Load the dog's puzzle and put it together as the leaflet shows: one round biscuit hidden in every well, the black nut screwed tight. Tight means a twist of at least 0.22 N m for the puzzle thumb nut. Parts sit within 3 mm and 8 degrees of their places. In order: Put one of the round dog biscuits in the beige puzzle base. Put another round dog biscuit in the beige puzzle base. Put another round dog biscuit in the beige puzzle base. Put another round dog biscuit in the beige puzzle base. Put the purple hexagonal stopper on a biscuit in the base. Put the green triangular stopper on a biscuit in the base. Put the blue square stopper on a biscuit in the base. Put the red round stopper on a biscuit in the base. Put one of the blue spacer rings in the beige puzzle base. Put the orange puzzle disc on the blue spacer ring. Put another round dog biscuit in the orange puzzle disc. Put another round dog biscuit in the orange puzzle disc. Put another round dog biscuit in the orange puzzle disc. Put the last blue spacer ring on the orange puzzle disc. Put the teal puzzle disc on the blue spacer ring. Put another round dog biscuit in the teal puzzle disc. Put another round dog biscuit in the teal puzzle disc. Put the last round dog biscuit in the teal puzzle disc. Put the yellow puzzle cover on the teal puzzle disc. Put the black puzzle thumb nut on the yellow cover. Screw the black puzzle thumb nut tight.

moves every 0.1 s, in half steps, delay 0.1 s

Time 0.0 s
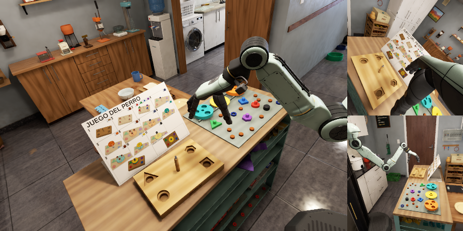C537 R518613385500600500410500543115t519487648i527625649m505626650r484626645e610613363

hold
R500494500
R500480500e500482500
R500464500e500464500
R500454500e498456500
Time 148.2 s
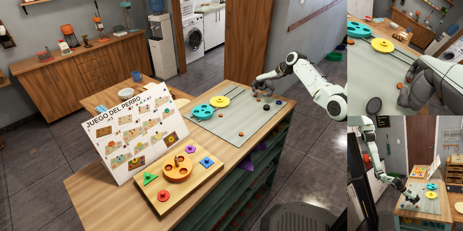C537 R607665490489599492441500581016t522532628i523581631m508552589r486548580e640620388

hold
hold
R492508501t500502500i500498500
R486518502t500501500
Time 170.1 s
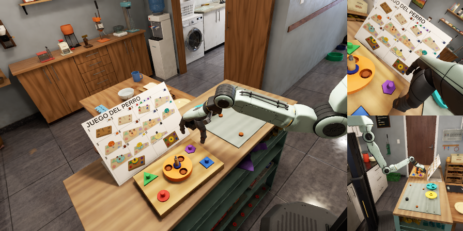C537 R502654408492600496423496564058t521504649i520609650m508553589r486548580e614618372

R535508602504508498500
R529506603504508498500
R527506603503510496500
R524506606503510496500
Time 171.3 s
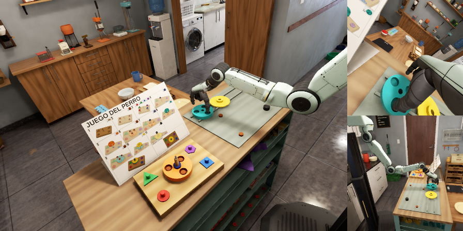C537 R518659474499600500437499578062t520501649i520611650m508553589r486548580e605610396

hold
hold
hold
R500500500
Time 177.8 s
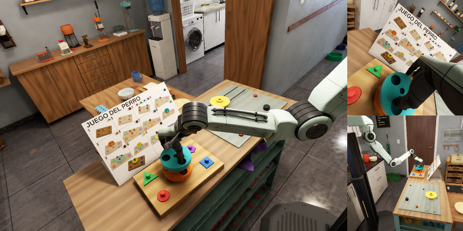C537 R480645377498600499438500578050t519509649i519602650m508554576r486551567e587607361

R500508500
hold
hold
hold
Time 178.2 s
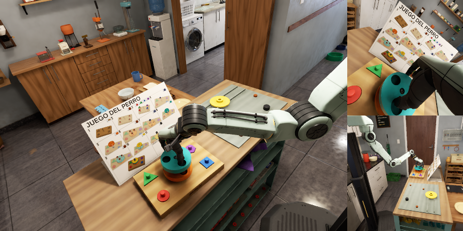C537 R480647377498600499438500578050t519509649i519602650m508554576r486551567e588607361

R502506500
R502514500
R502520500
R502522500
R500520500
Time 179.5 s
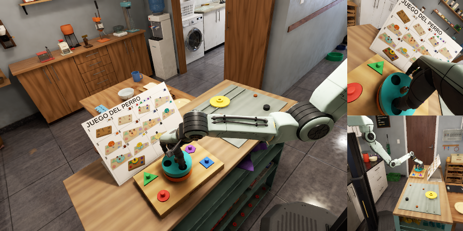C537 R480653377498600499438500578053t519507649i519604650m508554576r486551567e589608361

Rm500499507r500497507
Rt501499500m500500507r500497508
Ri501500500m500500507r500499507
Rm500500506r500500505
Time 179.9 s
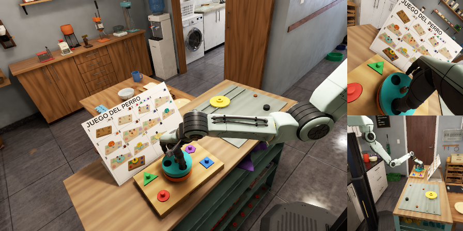C537 R480653377498600499438500578059t519503649i519609650m508553582r486548574e589608361

Rm500500505
Rr500500502
hold
hold
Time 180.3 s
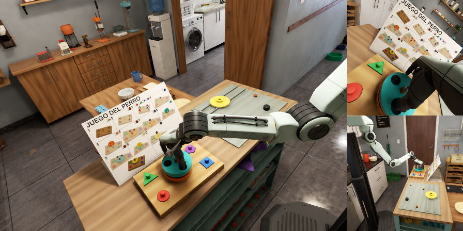C537 R480653377498600499438500578059t520503649i520609650m508553589r486548579e589608361

R500484500
R502468504500498500500
R514460518500496500500
R531464540498492500500t500502500i500498500
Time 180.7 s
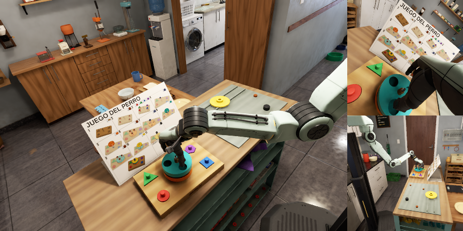C537 R481648378498600499437500578059t520503649i520609650m508553589r486548580e589608361

R553482568498486500500t500506500i500495500
R568504592498482500500t500508499i500492496
R575520601496480502500t500509494i500490491
R575524601496480502500t501510486i501490486
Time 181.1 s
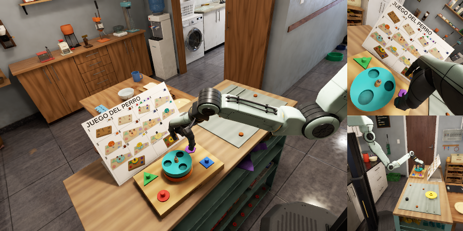C537 R493646394498600497429500570047t520510648i520600647m508553589r486548580e599613367

R575526599498480502500t502510482i502491485
R573524598498480502500t502508487i502492490
R573526598498480502500t501508494i502491496
R573524600498480500500t500505498i500497499
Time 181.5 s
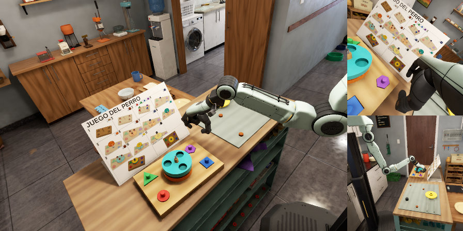C537 R509651415496600495418500558028t522523630i522587631m508553589r486548580e614618374

R573524600498480500500i500496500
R573524598498482502500t500504500i500497500
R573526598498482502500t500499500i501496500
R573524598498480500500t500503499i501493498m500500497r500500497
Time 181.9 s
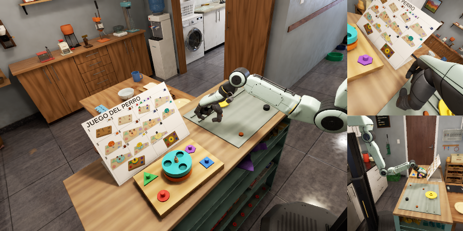C537 R524656434496600492411500546021t522528629i523582630m508553589r486548580e622619379

R571524598498480500500t500501500i499500500m500500501r500500501
R568524592498482500500t500501500i500501500m500500501r500500501
R556522577498486500500t500501500i499503501
R544520559498488498500
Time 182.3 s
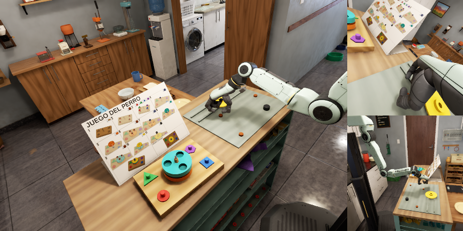C537 R541662457496599489405499531018t522530629i523580630m508553589r486548580e624618388

R527516535500492498500
R512512519
R505508505
R502502502
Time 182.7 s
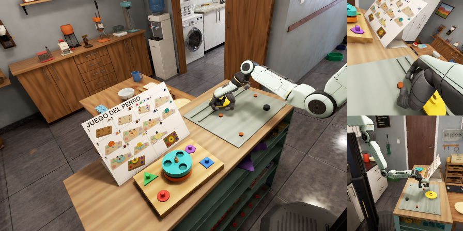C537 R546665464497599488404500527017t522531628i523581630m508553589r486548580e623616394

hold
R500500500
R498502498t500501500i500498500
R490510497i500499500
R483518496t500502500i500498499m500500498r500500498
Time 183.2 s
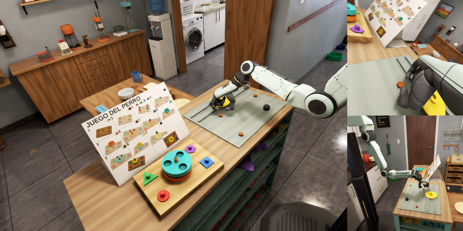C537 R546666464497599488404500527017t522531628i523581630m508553589r486548580e623616394

R488528498t500502500i500499500m499500500r501500500
R496532501i500498500r500500499
R500526500i500499500m500500501r500500501
R500516500t500503500i501496500
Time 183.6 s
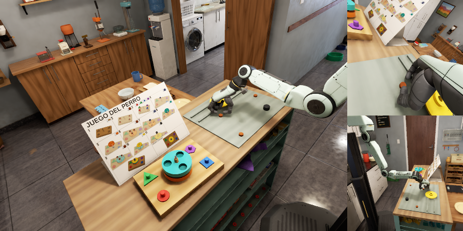C537 R544671463497599488404500527014t522533628i523579630m508553589r487548579e622616394

Rt500504500i501495500
R500502500t500504500
Rt500503500i500495500
Ri500495500
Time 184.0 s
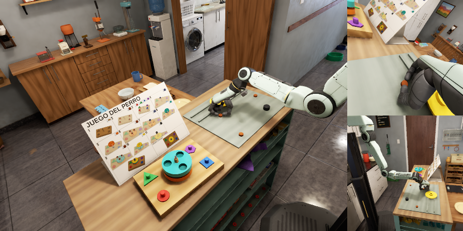C537 R544673463497599488404500527008t522537628i524574630m508553589r487548580e622616394

Rt500498500i500499500
Rt500500499i500499499m500500498r500500498
Ri500500499m500500496r500500496
Rt500503499i500498499
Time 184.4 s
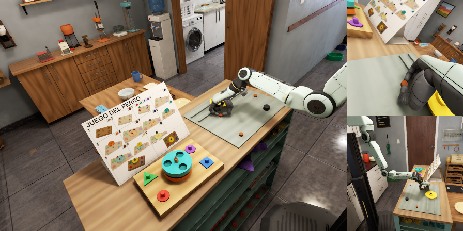C537 R544673464497599488404500527007t522536628i524572630m508553588r487548578e622616394

Rm500500496r500500497
Rr500501498
R500498498m500500498r500501498
R498488496500498500500
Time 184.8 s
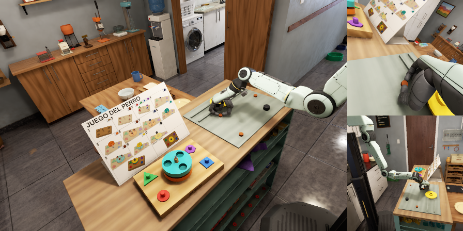C537 R544673463497599488404500527007t522537628i524572630m508553583r487549574e622616394

R495474493
R483466474
R468466452500498500500
R451468430500496500500
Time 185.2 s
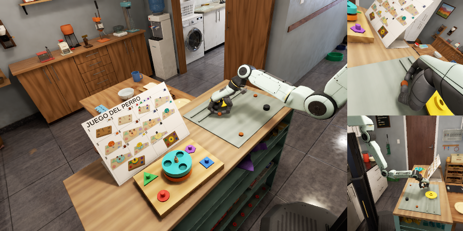C537 R542669461497599489403500526006t522537628i524572630m508553583r487549574e622616393

R441472417498496500500
R438474413498496500500
R438478411500494500500
R438478411500494500500
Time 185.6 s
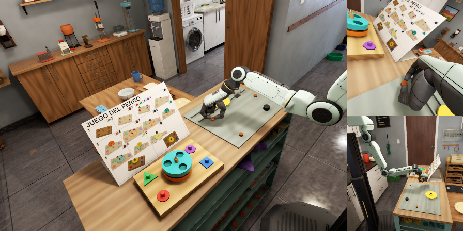C537 R528662442497599488403500523006t522537628i524572630m508553583r487549574e621618386

R438478411498496500500
R438478411498496502500
R438478411498494502500
R438478413
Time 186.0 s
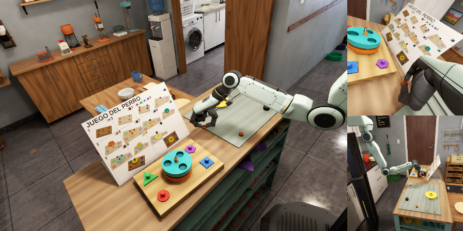C537 R515657422498599488402500519006t522537628i524572630m508553583r487549574e617618381

R438478411500496500500
R438480411500494500500
R438480411498494502500
R440478413498496502500
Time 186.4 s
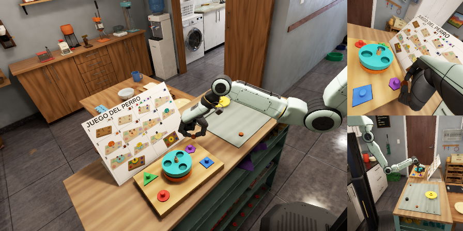C537 R501652403499599488401500516006t522537628i524572630m508553583r487549574e610617378

R445480418500496500500
R453486431500496500500
R463492446498496502500
R475500465
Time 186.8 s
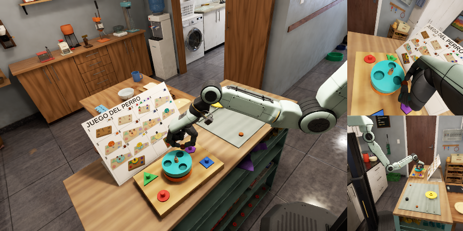C537 R489649386499599488401500513006t522537628i524572630m508553583r487549574e602614374

R488504481
R495504493
hold
hold
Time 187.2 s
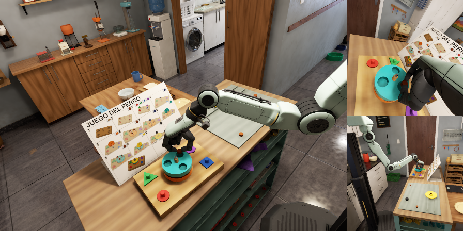C537 R486650382498599488401500512006t522537628i524572630m508553583r487549574e600613373

hold
R500506502
R498512502
R500520500
R500522500
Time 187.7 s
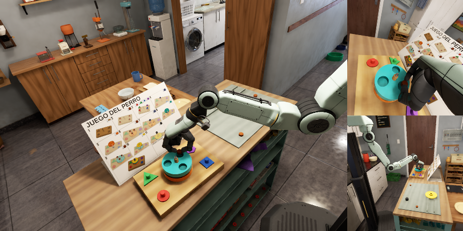C537 R486651382498599488401500512006t522537628i524572630m508553583r487549574e600613373

R500518500
R500510500
R500504500
hold
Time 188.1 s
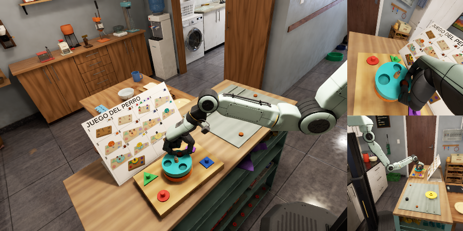C537 R486654382498599488401500512006t522537628i524572630m508553583r487549574e601613373

Rt500501500i500499500
Rt500499500i500501500
hold
Rt500499500i500502500
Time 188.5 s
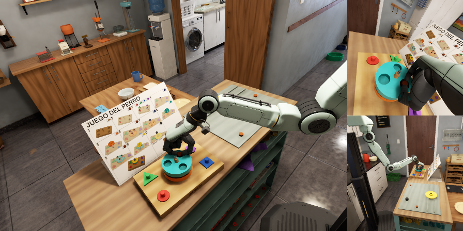C537 R486655382498599488401500512007t522537628i524572630m508553583r487549574e601614373

Rt500498500i500502500
Rt500496500i499504500
Ri499504500
Rt500499500
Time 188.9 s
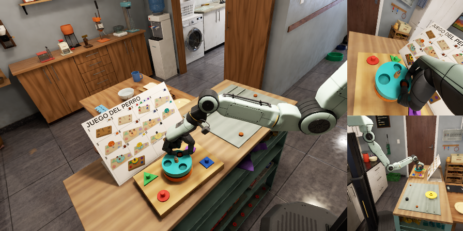C537 R486655382498599488401500512012t522533628i524576630m508553583r487549574e601614373

hold
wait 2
R506490503
R515482510t500499500i500503500m500500501r500500501
R535482520t500498500m500500504r500499504
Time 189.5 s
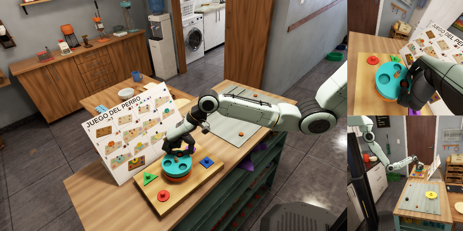C537 R487654382498599488401500512013t522533628i523578630m508553583r487549574e601614373

R558492531i500503500m500500505r500499505
R576502541500498498500m500500504
R587510547m500500503r500500502
R593516551
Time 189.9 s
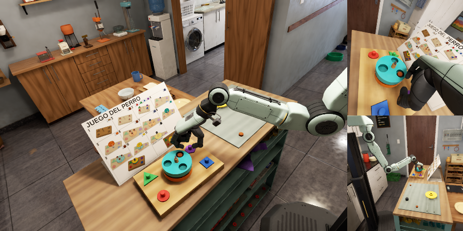C537 R498652389498599488401499512017t522531628i523581630m508553588r487548578e610617373

R593518551r500500501
R591518551500498500500
R591518551
R593520551
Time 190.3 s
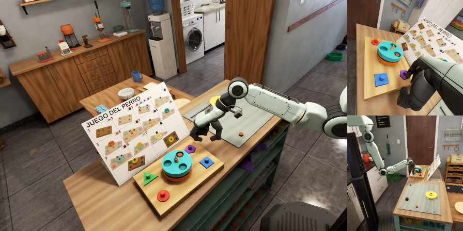C537 R519655400498599488401499511017t522531628i523581630m508553589r487548579e625621372

R593520551
R593518551
R591518551499498496500
R589518549
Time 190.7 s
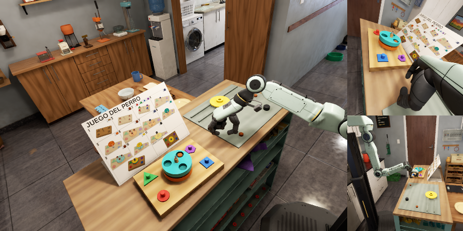C537 R539659410497599488401499511017t522531628i523581630m508553589r487548580e637622368

R585518548502498498500
R572520539
R554518531
R535516520
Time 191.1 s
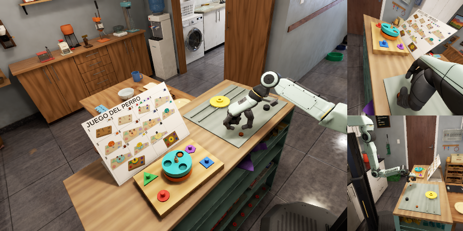C537 R557663420498599488400499509017t522531628i523581630m508553589r487548580e642622363

R518514512
R507508505
hold
hold
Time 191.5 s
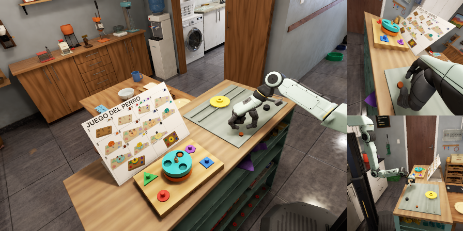C537 R563666423498599488400500509017t522531628i523581630m508553589r487548580e643622363

hold
R490510497t500503500i500497500
R483520492t500502500i500498499m500500499r500500499
R487528494t500501500i500499500m500500501r500500501
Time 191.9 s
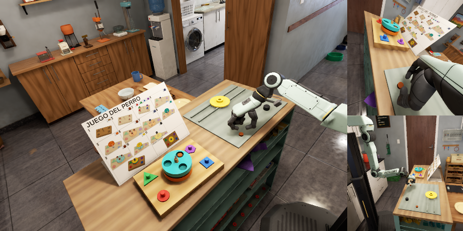C537 R561667423499599488400500509015t522533628i523580630m508553589r487548580e643622363

R496532499t500503500i500497500m500500501r500500501
R500528500i500496501
R502516500t500503500i500495500
R502508500t500503500i501495500
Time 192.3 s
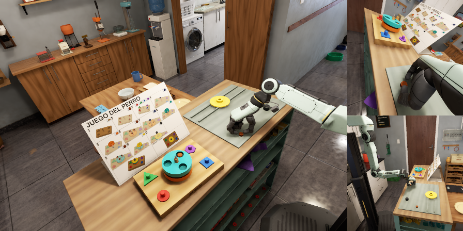C537 R560673422499599488400500509010t522536628i523576631m508553590r487548580e643622363

R500502500i501495500
Rt500502500i501495500
Rt500499499i500499499m500500499r500500499
Rt500500499m500500496r500500497
Rt500502499i500498499r500500496
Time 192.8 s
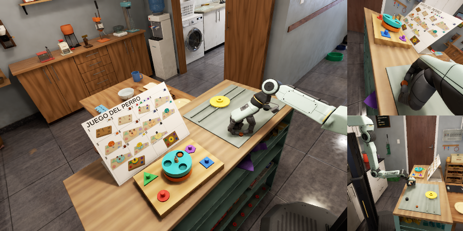C537 R560673422499599488400500509006t522537629i524572631m508553590r487548580e643622363

Rm500500496r500500496
Rm500500496r500500497
Rr500501497
hold
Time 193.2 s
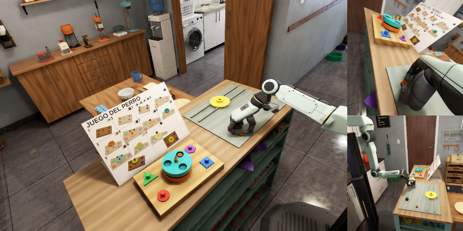C537 R560673422499599488400500509006t522537628i524572631m508553584r487548575e643622363

R500498500
R498488498
R491476495500502500500
R476464485500504500500
